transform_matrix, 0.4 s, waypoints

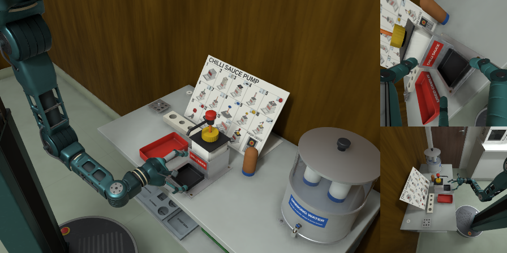R 446 -84 85, 72 43 -55, -48 -27 -84, 114, tips 0 -65 153, 56 33 152, -56 32 152. Base. Camera 310 -855 907, 18 76 -62, 97 -23 1
matrix: 0.504 -0.479 0.719 0.446 -0.863 -0.270 0.426 -0.084 -0.010 -0.835 -0.550 0.085; gripper: 0.114; thumb: 0.000 -0.065 0.153; index: 0.056 0.033 0.152; middle: -0.056 0.032 0.152
base: 0.000 0.000 0.000

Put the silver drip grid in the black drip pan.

matrix: 0.586 -0.481 0.652 0.430 -0.811 -0.338 0.478 -0.049 -0.010 -0.809 -0.588 0.092; gripper: 0.091; thumb: 0.000 -0.053 0.153; index: 0.045 0.026 0.152; middle: -0.045 0.026 0.152
